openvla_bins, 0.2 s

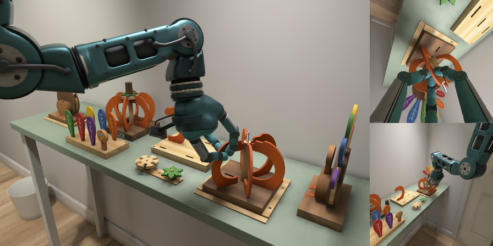R 83 60 562, 52 65 55, 44 -76 49, 4, tips 0 -8 151, 13 7 153, -7 4 152. Base. Camera 381, -1 -93 -37

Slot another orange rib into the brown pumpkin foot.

128 128 128 128 128 128 10 128 126 128 129 129 128 127 129 128 128 128 128
